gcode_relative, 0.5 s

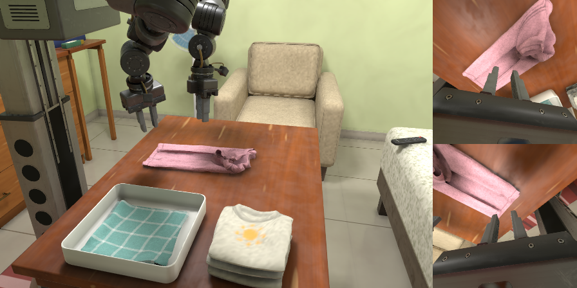R 288 -86 135, 1 23 -97, -73 -66 -16, 25. L 431 2 134, 0 -11 -99, 59 -81 9, 26. Camera 603 -952 510, -12 89 -44, 99 13 0

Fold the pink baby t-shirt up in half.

T1 G91 G1 X0.2 Y-11.3 Z7.3 A-2.5 B2.6 C-15.0 S28.5
T2 G91 G1 X-46.8 Y19.5 Z7.7 A-0.4 B2.2 C18.1 S29.2
